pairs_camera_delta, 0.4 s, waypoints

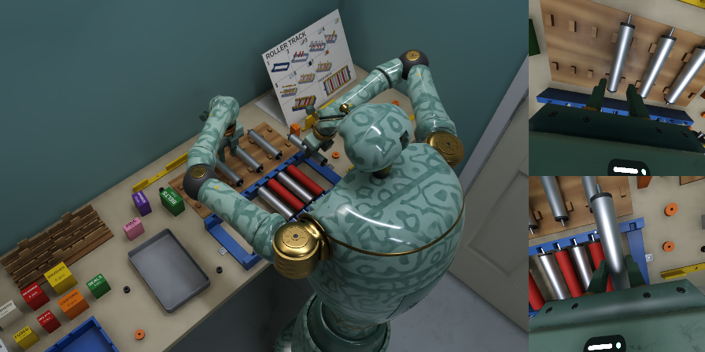R 157 -80 1539, -19 44 88, 74 -53 42, 31. L -122 -70 1534, -1 62 79, 74 -53 42, 36. Base. Camera 2134, 1 -62 -79

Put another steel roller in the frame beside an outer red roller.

R: position x=+29 y=+55 z=+9 rotation rx=-0.1 ry=-0.2 rz=-0.3 grip=-31 | L: position x=+0 y=+0 z=+0
